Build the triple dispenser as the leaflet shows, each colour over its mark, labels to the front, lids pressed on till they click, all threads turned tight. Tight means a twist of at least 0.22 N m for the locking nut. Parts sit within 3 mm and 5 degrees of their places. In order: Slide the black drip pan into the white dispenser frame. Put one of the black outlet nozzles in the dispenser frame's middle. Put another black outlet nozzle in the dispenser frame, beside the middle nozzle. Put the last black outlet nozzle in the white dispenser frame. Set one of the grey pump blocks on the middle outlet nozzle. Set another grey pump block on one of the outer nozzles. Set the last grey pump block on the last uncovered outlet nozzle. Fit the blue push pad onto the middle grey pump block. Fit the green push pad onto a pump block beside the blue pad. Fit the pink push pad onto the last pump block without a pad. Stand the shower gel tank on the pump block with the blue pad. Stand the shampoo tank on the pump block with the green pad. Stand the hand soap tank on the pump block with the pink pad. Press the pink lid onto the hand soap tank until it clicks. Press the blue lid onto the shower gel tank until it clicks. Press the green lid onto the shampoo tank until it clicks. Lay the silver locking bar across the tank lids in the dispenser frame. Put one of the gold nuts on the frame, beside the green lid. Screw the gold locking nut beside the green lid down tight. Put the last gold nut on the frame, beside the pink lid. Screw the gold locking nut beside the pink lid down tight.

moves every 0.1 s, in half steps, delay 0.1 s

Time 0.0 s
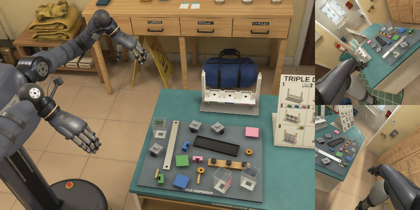C545 R412702416500600500594500465096t515488623i521606624m504606625r487607622l472604602e352672354 L441717540500600500406500535096t515512623i521394624m504394625r487393622l472396602e376721591

hold
R500496500 L500496500
R500484500e500484500 L500484500e500484500
R500470500e500468500 L500468500e500470500
R498456500e500458500 L498456500e500458500
R498448500e500454502 L498448500e500448502
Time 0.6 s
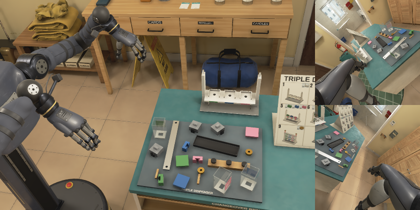C545 R413698416500600500594500465096t515488623i521606624m504606625r487607622l472604602e352668355 L441712540500600500406500535096t515512623i521394624m504394625r487393622l472396602e376717591

R500448500e500454502 L500448500e500448502
R500456500e500456500 L500456500e500456500
R500458500e500456500 L500458500e500458500
R500456498e500456500 L500456500e500456500
R500456498e500456500 L500456500e500456500
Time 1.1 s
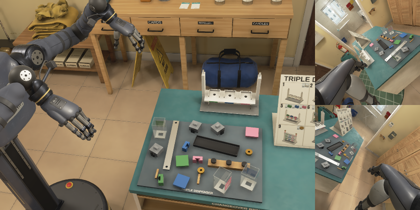C545 R412685416500600500594500465096t515488623i521606624m504606625r487607622l472604602e352656355 L441699540500600500406500535096t515512623i521394624m504394625r487393622l472396602e376704591

R498456500e500456500 L500456498e500458500
R498456500e500456500 L500456498e500458500
R500462500e500458500 L500462500e500462498
R500474500e500468498 L498474500e498476496
hold
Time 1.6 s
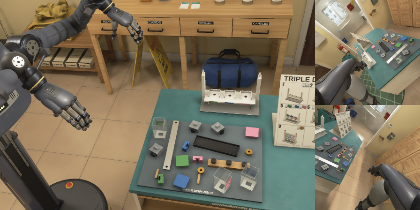C545 R412674416500600500594500465096t515488623i521606624m504606625r487607622l472604602e352644355 L441688540500600500406500535096t515512623i521394624m504394625r487393622l472396602e376693591

L500498500
hold
hold
R500498500
hold
B500500506
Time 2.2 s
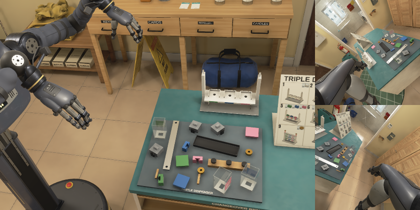C545 R412673416500600500594500465096t515488623i521606624m504606625r487607622l472604602e352643354 L441687540500600500406500535096t515512623i521394624m504394625r487393622l472396602e376692591

B500500516
B500500529
L498500504 B500500540
R501498506 L499500506 B500500549
B500500558
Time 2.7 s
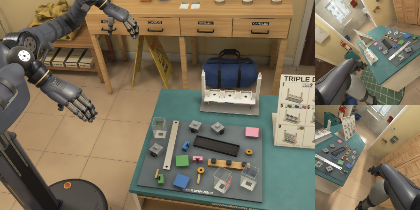C545 R416673424500600500596500472096t515488623i521606624m504606625r487607622l472604602e361643358 L436687550500600500404500528096t515512623i521394624m504394625r487393622l472396602e367692596

B500500566
B500500572
L498498500 B500500576
R498500502 B500500579
L498500502 B500500580
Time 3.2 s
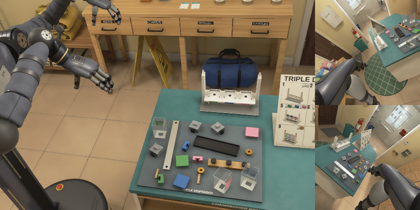C545 R425673453500600500600500496096t515488623i521606624m504606625r487607622l472604602e387643376 L412687580500600500400500504096t515512623i521394624m504394625r487393622l472396602e334692607

B500500579
B500500576
B500500571
L500498496 B500500565
B500500558
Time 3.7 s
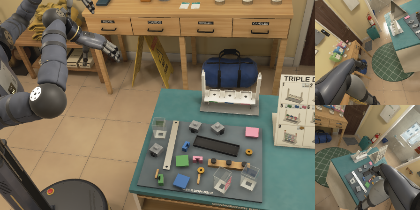C545 R425673489500600500597500525096t515488623i521606624m504606625r487607622l472604602e411643404 L377687607500600500403500475096t515512623i521394624m504394625r487393622l472396602e295692610

B500500550
R502500498 B500500540
R502500496 L502500498 B500500528
L504500498 B500500516
R501500494 L506498495 B501500506
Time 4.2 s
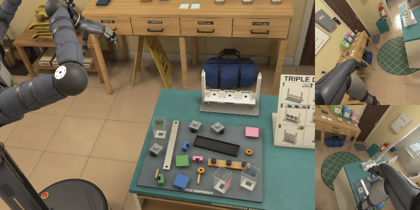C545 R420673509500600500591500541096t515488623i521606624m504606625r487607622l472604602e421643423 L353687617500600500409500459096t515512623i521394624m504394625r487393622l472396602e271692606

B508500501
B519500499
R506502503 B531500499
B541500499
B551500500
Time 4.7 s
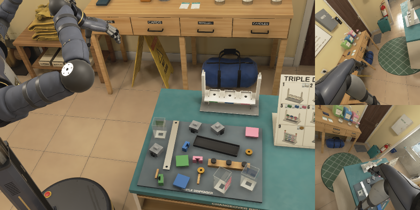C545 R425672512500600500591500542096t515488623i521606624m504606625r487607622l472604602e428643427 L357687619501600500409501458096t515512623i521394624m504394625r487393622l472396602e276691609

B558500500
B563500500
L500500500 B566500500
B566500500
B564500500
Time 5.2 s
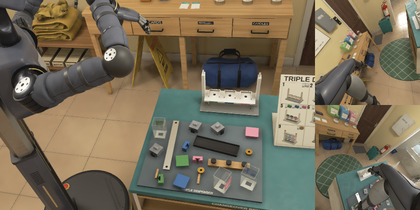C545 R455673526500600500591500542096t515488623i521606624m504606625r487607622l472604602e457643440 L387687633500600500409500458096t515512623i521394624m504394625r487393622l472396602e305691622

B561500500
B555500500
B546500500
B536500500
B525500500
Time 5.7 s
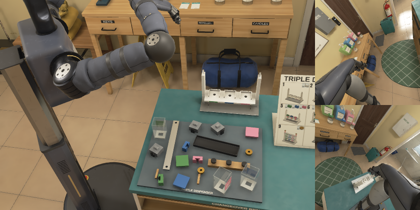C545 R484673539499600500591501542096t515488623i521606624m504606625r487607622l472604602e484643453 L416688647500600500409499458096t515512623i521394624m504394625r487393622l472396602e333691635

B512500500
B503500498
B500500492
B499500484
B499500475
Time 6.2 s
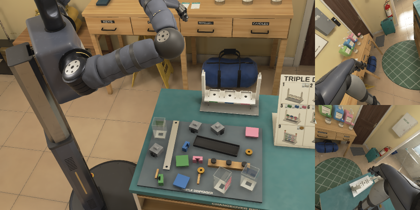C545 R489673541500600500591500541096t515488623i521606624m504606625r487607622l472604602e490643455 L422687649500600500409500459096t515512623i521394624m504394625r487393622l472396602e340691638

R508502499 L508502499 B500500467
R506502497 B501500460
L504498498 B500500454
B500500447
B500500441
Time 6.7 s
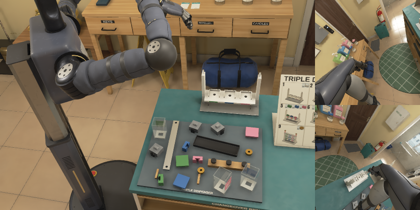C545 R494673526500600500596500529096t515488623i521606624m504606625r487607622l472604602e483643440 L441687642500600500404500471096t515512623i521394624m504394625r487393622l472396602e357691641

B500500435
R502500498 B500500430
L502500498 B500500426
B500500423
B500500420
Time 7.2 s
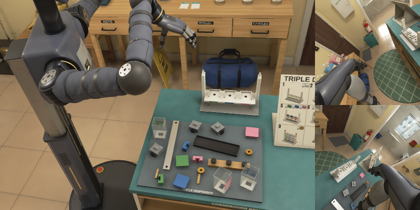C545 R495673495500600500600500505096t515488623i521606624m504606625r487607622l472604602e464643415 L472687621500600500400500495096t515512623i521394624m504394625r487393622l472396602e391691641

B500500418
R498500498 B500500416
B500500415
B500500416
L500500498 B500500417
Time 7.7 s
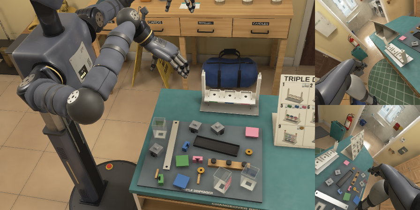C545 R486673459500600500597500474096t515488623i521606624m504606625r487607622l472604602e432643391 L503687585500600500403500525096t515512623i521394624m504394625r487393622l472396602e432691629

B500500419
B500500421
B500500425
B500500429
L498500502 B500500434
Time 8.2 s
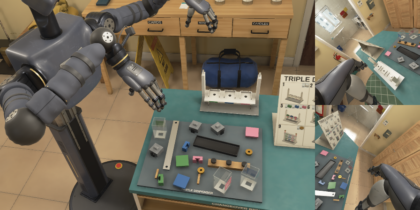C545 R468673427500600500585500447096t515488623i521606624m504606625r487607622l472604602e396643379 L521687543500600500415500553096t515512623i521394624m504394625r487393622l472396602e467690607

B500500439
R500498502 B500500445
B500500451
B500500458
R500500502 L500500502 B500500466
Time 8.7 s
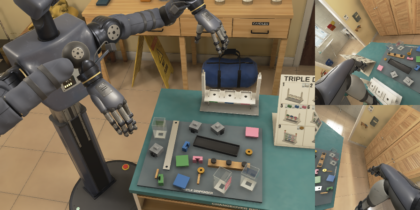C545 R449673408500600500571500430096t515488623i521606624m504606625r487607622l472604602e369643377 L526687510500600500429500570096t515512623i521394624m504394625r487393622l472396602e487691583

B500500474
R502500502 L500500504 B500500481
B500500489
R502500502 L500500504
hold
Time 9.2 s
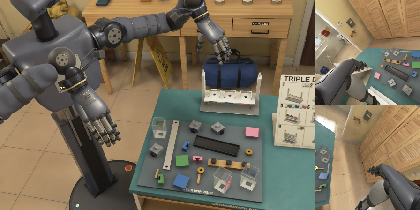C545 R440673402500600500564500424096t515488623i521606624m504606625r487607622l472604602e357643378 L526687496500600500435500576096t515512623i521394624m504394625r487393622l472396602e494691573

hold
hold
hold
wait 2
Li501500500r500516501l500505502
Li502500500m501500500r500543492l502529507
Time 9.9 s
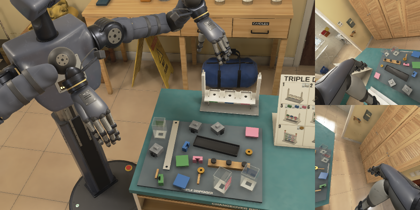C545 R440673402500600500564500424096t515488623i521606624m504606625r487607622l472604602e358643378 L526687497500600500435500576096t515512623i521394624m504394625r487393622l472396602e493692573

Lm502500500r502563465l506558492
Li502500500r503550448l507559464
Lr503524456l505535455
Ll501509468
Ll500499486
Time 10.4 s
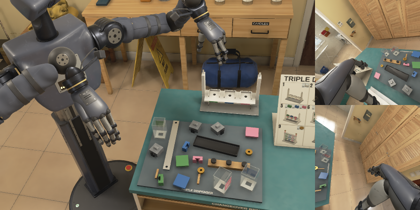C545 R440673402500600500565500424096t515488623i521606624m504606625r487607622l472604602e358643378 L526687497500600500435500576096t515512623i524395624m506394625r490461575l479462575e493692573

Lr500499496l501500494
hold
L500504496500504500500l500500498
L499508490502508502500
L499514484502514504500e505502492
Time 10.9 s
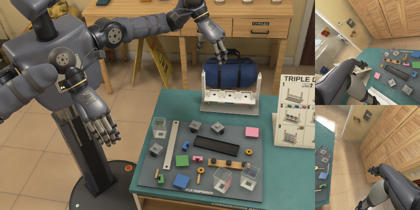C545 R440673402500600500564500424096t515488623i521606624m504606625r487607622l472604602e358643378 L526688497500600500436500577096t515512623i524395624m506394625r490460566l479461560e493692573

L498518480502518504500e507506487
L498524474502522504500e507504487
L499526470502526504500e507500489
L497530466502528504500e509502485
L495534462501532506500e510502481
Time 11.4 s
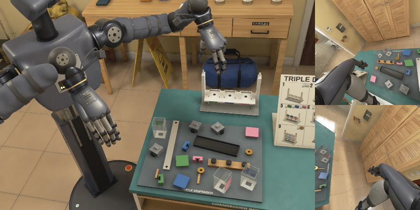C545 R440673402500600500564500424096t515488623i521606624m504606625r487607622l472604602e357643378 L526693491496600503451496587096t515512623i524395624m506394625r490460566l479461560e495691570

L494536458501534506500e512502479
L496538456500534504500e512500481
L496542456498536504500e512498481
L496542458496536504500e511496483
L496544458496534502500e511494483
